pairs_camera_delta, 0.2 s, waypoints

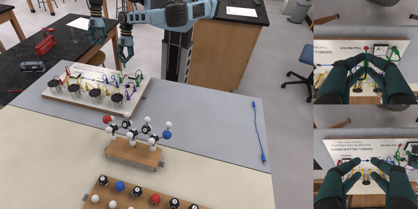R -340 -354 1115, -10 89 45, 96 21 -20, 20, tips 19 -18 131, 19 18 131, -19 18 131, -19 -18 131. L -182 -258 1127, -10 88 46, 96 21 -20, 0, tips 19 5 130, 19 -6 131, -19 -8 131, -19 9 131. Base. Camera 1585, 2 -71 -70

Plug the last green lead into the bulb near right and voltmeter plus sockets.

R: position x=+0 y=+0 z=+0 rotation rx=+0.1 ry=+0.0 rz=+0.1 grip=+1 thumb thumb_x=+0 thumb_y=+0 thumb_z=+0 index index_x=+0 index_y=+0 index_z=+0 middle middle_x=+0 middle_y=+1 middle_z=+0 ring ring_x=+0 ring_y=+0 ring_z=+0 | L: position x=+0 y=+17 z=+18 rotation rx=+0.0 ry=-0.1 rz=+0.4 grip=+1 thumb thumb_x=+0 thumb_y=-11 thumb_z=-6 index index_x=+0 index_y=+17 index_z=-9 middle middle_x=+0 middle_y=+21 middle_z=-11 ring ring_x=+0 ring_y=-20 ring_z=-11 | base forward=+0 left=+0 turn_left=+0.0
